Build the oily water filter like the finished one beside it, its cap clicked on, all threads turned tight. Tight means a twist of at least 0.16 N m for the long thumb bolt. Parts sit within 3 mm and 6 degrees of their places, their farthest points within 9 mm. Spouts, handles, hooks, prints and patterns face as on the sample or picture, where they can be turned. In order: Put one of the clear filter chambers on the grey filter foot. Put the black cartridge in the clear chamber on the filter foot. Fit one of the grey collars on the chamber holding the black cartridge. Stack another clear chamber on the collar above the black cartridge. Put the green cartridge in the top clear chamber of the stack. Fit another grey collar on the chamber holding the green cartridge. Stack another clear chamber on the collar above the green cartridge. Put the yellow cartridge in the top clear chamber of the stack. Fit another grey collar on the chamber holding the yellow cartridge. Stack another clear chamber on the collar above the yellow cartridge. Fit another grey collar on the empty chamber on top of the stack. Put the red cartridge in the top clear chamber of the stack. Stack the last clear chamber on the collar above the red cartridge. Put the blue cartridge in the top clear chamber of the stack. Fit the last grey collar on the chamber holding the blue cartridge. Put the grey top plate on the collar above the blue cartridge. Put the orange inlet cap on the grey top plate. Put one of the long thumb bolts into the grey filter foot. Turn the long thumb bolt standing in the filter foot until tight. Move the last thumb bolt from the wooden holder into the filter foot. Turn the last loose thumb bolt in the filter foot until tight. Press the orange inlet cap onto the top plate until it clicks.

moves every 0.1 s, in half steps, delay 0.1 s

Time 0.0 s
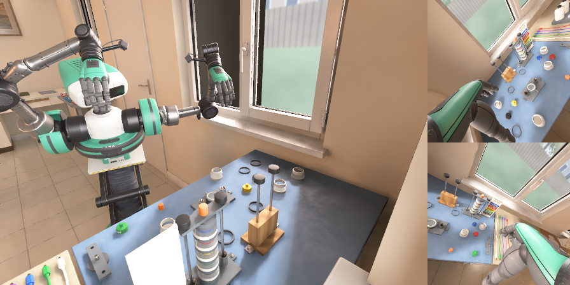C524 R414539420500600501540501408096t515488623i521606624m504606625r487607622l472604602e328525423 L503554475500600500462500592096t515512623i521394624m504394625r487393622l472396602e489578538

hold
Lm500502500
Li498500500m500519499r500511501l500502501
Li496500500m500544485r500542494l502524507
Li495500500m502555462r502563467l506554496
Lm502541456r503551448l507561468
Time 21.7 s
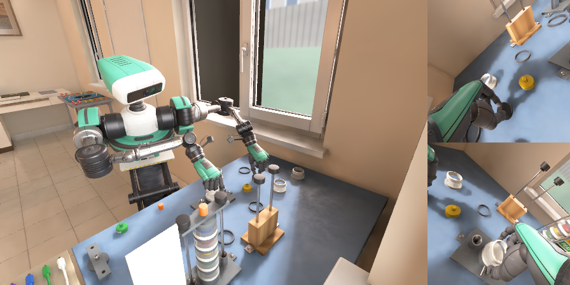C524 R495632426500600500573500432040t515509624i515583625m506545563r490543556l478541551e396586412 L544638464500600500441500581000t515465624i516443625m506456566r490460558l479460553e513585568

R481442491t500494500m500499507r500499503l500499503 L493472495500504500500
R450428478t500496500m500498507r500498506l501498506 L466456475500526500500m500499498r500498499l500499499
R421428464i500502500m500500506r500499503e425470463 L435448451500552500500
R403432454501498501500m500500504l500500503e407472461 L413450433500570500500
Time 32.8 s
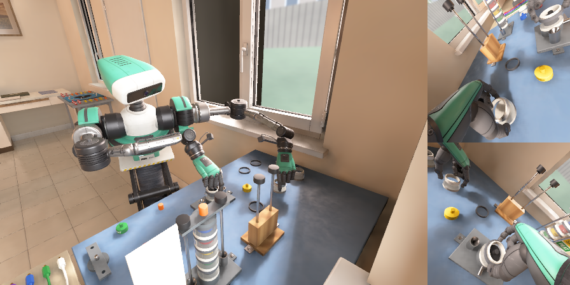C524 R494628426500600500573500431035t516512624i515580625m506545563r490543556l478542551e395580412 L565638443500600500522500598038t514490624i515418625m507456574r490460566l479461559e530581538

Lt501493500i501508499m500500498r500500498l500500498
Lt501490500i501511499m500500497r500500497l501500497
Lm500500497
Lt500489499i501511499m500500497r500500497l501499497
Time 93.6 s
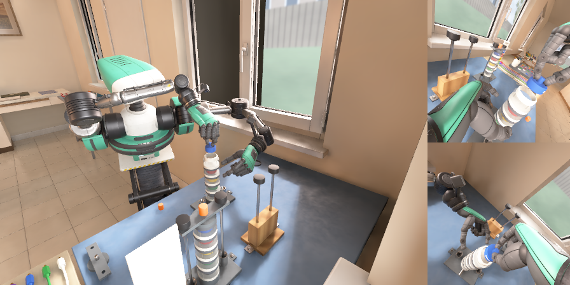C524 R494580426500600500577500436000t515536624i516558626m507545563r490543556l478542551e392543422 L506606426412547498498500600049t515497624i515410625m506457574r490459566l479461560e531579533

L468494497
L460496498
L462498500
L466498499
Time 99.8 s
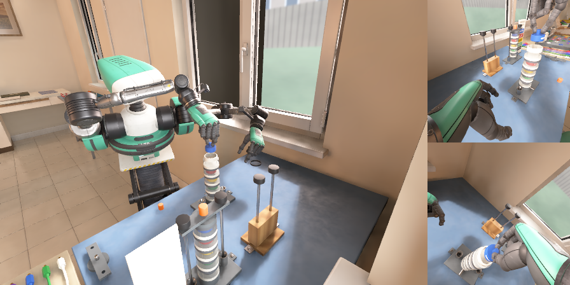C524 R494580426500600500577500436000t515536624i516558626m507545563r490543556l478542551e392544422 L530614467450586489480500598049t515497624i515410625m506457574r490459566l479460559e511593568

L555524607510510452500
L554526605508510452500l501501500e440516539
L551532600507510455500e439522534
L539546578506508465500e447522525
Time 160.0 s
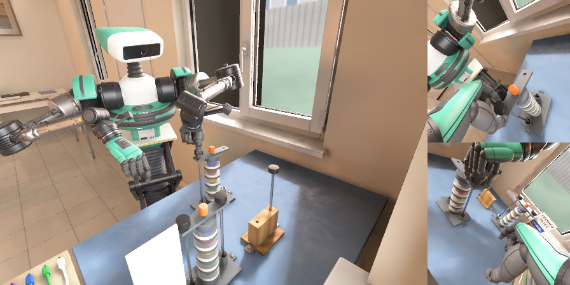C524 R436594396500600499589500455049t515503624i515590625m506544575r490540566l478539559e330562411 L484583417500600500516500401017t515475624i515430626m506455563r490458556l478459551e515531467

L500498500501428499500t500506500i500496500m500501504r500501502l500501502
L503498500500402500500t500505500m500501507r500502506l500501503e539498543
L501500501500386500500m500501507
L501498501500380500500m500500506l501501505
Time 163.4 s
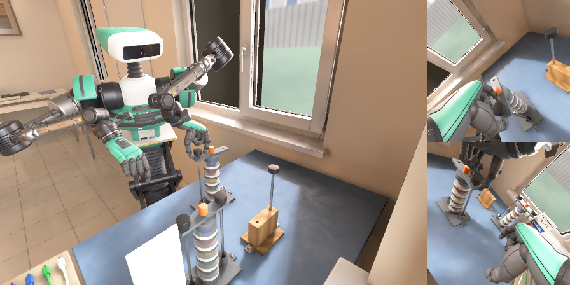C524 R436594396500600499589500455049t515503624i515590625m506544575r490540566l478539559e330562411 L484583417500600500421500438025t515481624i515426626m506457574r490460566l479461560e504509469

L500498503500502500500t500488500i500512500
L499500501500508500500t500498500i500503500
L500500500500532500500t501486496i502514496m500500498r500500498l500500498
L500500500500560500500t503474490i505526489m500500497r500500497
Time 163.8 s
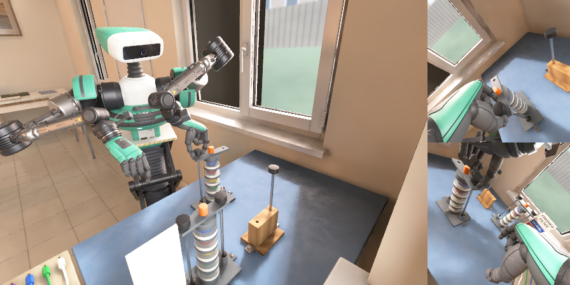C524 R436594396500600499589500455049t515503624i515590625m506544575r490540566l478539559e330562411 L484583417500600500420500440016t515475625i515432626m506457574r490460566l479461560e504508470

L500500500499590501500t504467487i506531486m500500497l501500497
L499498501499612501500m500500497r500500497e540482556
L497498503499622501500t503466487i504532486m500500497r500500497l501499497
L497498503497622500500m500500497e561500583
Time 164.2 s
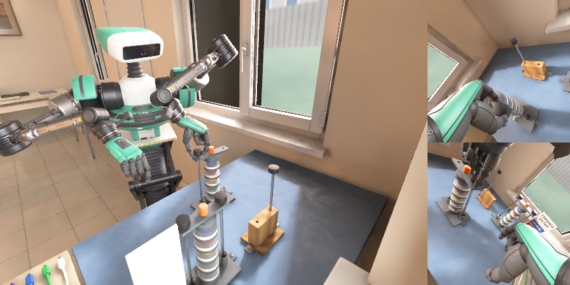C524 R436594396500600500589500455049t515503624i515590625m506544575r490540566l478539559e330562411 L484583417500600500400500494014t516474624i515434625m506457570r490460562l479461557e509506477

L499498501496622501500m500500497r500500497l500500498
L499498501497624503500i504531486m500500497l500500498
L499496501497622503500t505465486m500500497r500499497l500500498
L500496503499616501500
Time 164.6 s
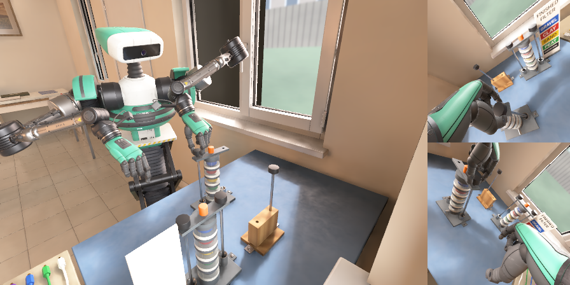C524 R436594396500600500589500455049t515503624i515590625m506544575r490540566l478539559e330562411 L484583417500600500432500573014t514475624i517435625m506457566r491460559l479460554e524510495

L501498501497606500500m500499498l500499498
L503498500497598503500r499499499
L504498499497592503500
L504498499499588501500e516550515
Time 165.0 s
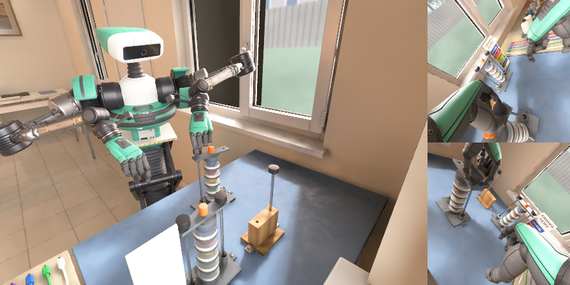C524 R436594396500600499589500455049t515503624i515590625m506544575r490540566l478539559e330562411 L484583418501600500503500600014t515475624i515435625m507456564r490459557l479459552e533523511

L504500499499588501500m500499499r500499499l500499499e513556494
Re500500500 L504502499501592501500e511564474
L504502499501600501500e504566453
L504502499501606501500
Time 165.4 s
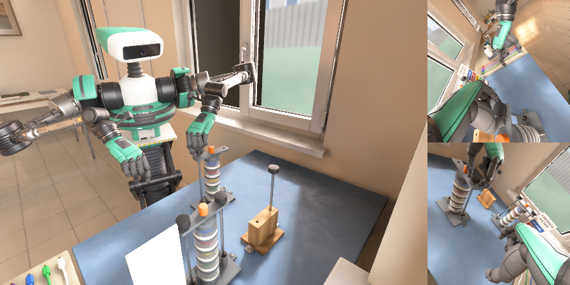C524 R436594396500600499589500455049t515503624i515590625m506544575r490540566l478539559e330562411 L484583418501600500563499578015t515474624i515435625m506455563r490458556l478458551e536534511

L501502499501614501500
L497500500500620500500e473506401
L497500500499624501500
L499502501500624500500e454500398
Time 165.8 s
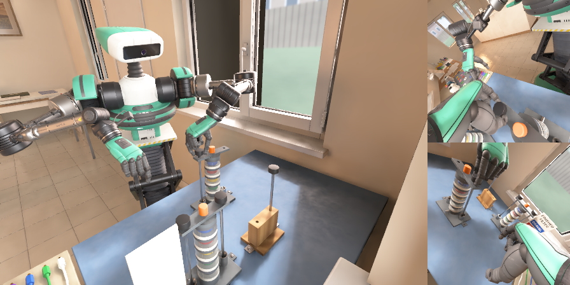C524 R436594396500600499589500455049t515503624i515590625m506544575r490540566l478539559e330562411 L484583417501600500598499519015t515474624i515435625m507455563r490458556l478458551e533540495

L499502501500624500500e446490401
L499500501500624500500
L500500500500624500500e440476425
L500502500500618497500e442452442
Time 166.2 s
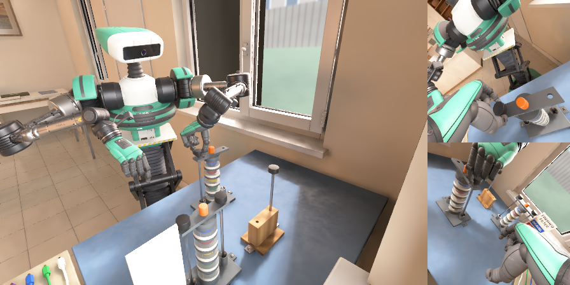C524 R436594396500600499589500455049t515503624i515590625m506544575r490540566l478539559e331562411 L484583417499600499570500428014t515474624i515434625m507455563r490458556l478458551e523539476

L500502500500602497500e450436462
L500502503500576497500e463446477
L501500501501540499500
L503500500501514499500
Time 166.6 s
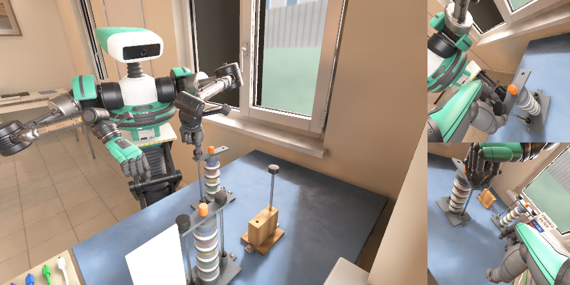C524 R436594396500600499589500455049t515503624i515590625m506544575r490540566l478539559e331562411 L484583417499600500510500401014t515474624i515434625m507455563r490458556l478458551e514529467

hold
hold
hold
hold
hold
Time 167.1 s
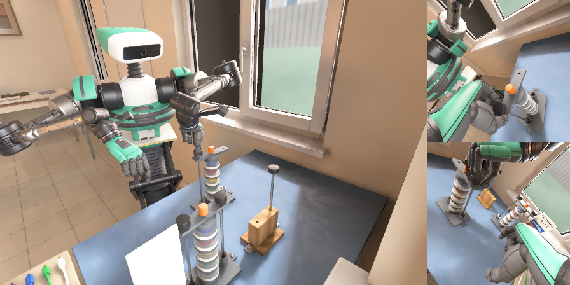C524 R436594396500600499589500455049t515503624i515590625m506544575r490540566l478539559e331562411 L484583417500600500499500400014t515474624i515434625m507455563r490458556l478458551e513528467

L501502501
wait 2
Lt504469488i505529488r500499500
L500504500500498500500t501486496i502514496
Lt500501500i499500500r500501500
L501502501501500501500i499499500r500501500
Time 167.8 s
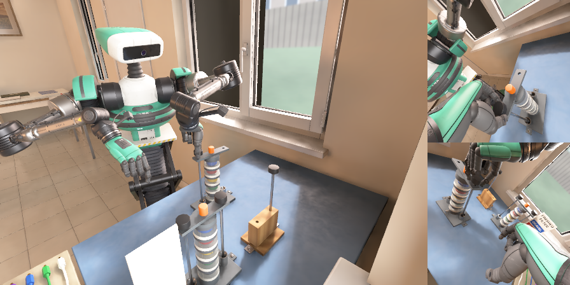C524 R436594396500600499589500455049t515503624i515590625m506544575r490540566l478539559e331562411 L484583417500600500500500400015t515474624i516434625m506455563r490457556l478458551e513528467

Lt500502500i500499500
L500502500500496500500t500501500i500498500
L500502500501476499500t500503500i500497500e501496501
L500500500501454499500t500507500i500492500m500501505r500501504l500502504
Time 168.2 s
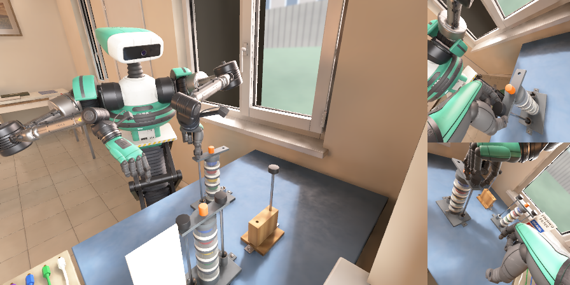C524 R436594396500600499589500455049t515503624i515590625m506544575r490540566l478539559e331562411 L484584417500600500501500400019t515477624i515431625m506455563r490458556l478458551e513528467

L500498500500430500500t500506500i500494500m500502507l500501503
L501498501500416500500t500503500i500497500m500502507r500501507l501502506e532502533
L501498501500412500500m500500506l501501503
L500496500500418500500m500500505r500501504l500500502
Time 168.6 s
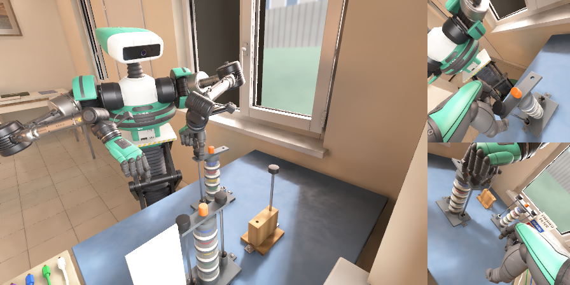C524 R436594396500600500589500455049t515503624i515590625m506544575r490540566l478539559e331562411 L484584417500600500544500410027t515482624i515424625m506457569r490459560l478460554e517529471

L500500500501438501500r500500502l500500502e531500537
L500498500501460501500r500500502
L500498500499480501500
Lr500500501l500500502
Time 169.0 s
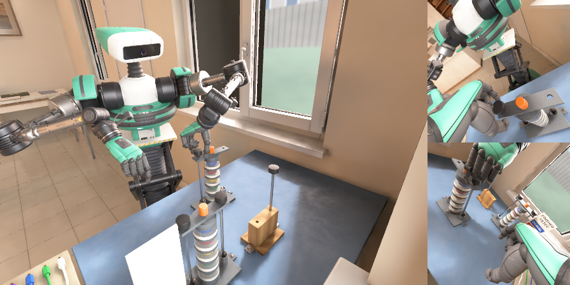C524 R436594396500600499589500455049t515503624i515590625m506544575r490540566l478539559e330562411 L484584417500600500577500437026t515482624i515425625m507457574r490460564l478460557e523528478

hold
hold
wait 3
L499496501500506500500
L497494503500512500500
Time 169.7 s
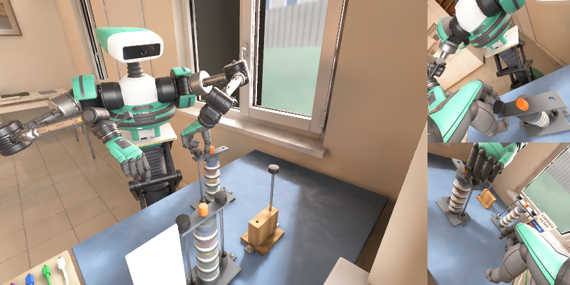C524 R436594396500600499589500455049t515503624i515590625m506544575r490540566l478539559e330562411 L484583417500600500581500441026t515482624i515425625m507457574r490460566l478460560e523528479

L496492501500514500500
L497494500500510500500t500498500i500503500
L500496500t500492500i500508500
Lt500489500i500512500
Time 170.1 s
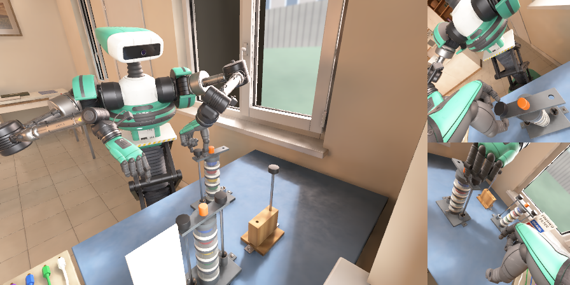C524 R436594396500600499589500455049t515503624i515590625m506544575r490540566l478539559e330562411 L483582417500600500576500435026t515482624i515425625m507457574r490460566l478460560e522528477

Lt500489500i501510500
L500500500501502499500t500498501i500501500
Lt501490497i502513496m500500499r500500499l501500499
L499500501500504500500t502477492i504526490m500500497r500500497l501500497
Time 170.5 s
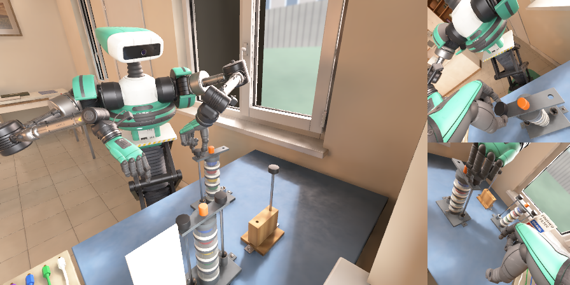C524 R436594396500600499589500455049t515503624i515590625m506544575r490540566l478539559e330562411 L484582418500600500575500434016t515475625i515432626m507457574r490460566l478460560e522528477

L499500501499524501500t504467486i506534484
L501500501499548501500i506532486m500500497r500500497e478498469
L500500500500564500500t504466486i506534485m500500497r500500497l500500498
L500498500500562500500t503473491i504527490m500500497l501500498
